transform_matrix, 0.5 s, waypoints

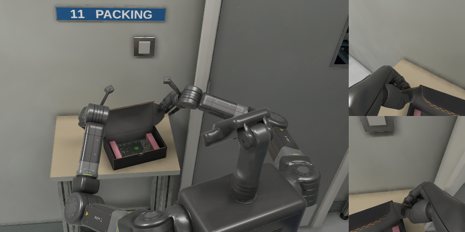R 660 -77 1004, 32 50 -80, 78 -62 -8, 0, tips 15 41 125, 21 52 124, 5 56 125, -12 59 121, -28 52 109. L 668 168 1004, 29 -52 -80, -81 -58 8, 0, tips 14 -39 124, 19 -51 125, 4 -54 124, -13 -58 121, -28 -50 110. Base. Camera -492 490 2008, 68 -38 -63, -42 -90 8
right matrix: 0.538 0.780 0.321 0.660 0.602 -0.622 0.501 -0.077 0.591 -0.076 -0.803 1.004; gripper: 0.000; thumb: 0.015 0.041 0.125; index: 0.021 0.052 0.124; middle: 0.005 0.056 0.125; ring: -0.012 0.059 0.121; little: -0.028 0.052 0.109
left matrix: 0.505 -0.813 0.288 0.668 -0.629 -0.576 -0.522 0.168 0.591 0.083 -0.803 1.004; gripper: 0.000; thumb: 0.014 -0.039 0.124; index: 0.019 -0.051 0.125; middle: 0.004 -0.054 0.124; ring: -0.013 -0.058 0.121; little: -0.028 -0.050 0.110
base: 0.000 0.000 0.000

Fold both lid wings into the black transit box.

right matrix: 0.679 0.549 0.487 0.647 0.324 -0.819 0.473 -0.066 0.659 -0.163 -0.735 1.001; thumb: 0.018 0.064 0.114; index: 0.020 0.043 0.120; middle: 0.005 0.048 0.122; ring: -0.012 0.055 0.120
left matrix: 0.661 -0.592 0.460 0.656 -0.355 -0.788 -0.504 0.158 0.661 0.170 -0.731 1.001; thumb: 0.018 -0.060 0.115; index: 0.020 -0.038 0.119; middle: 0.004 -0.049 0.122; ring: -0.012 -0.054 0.120
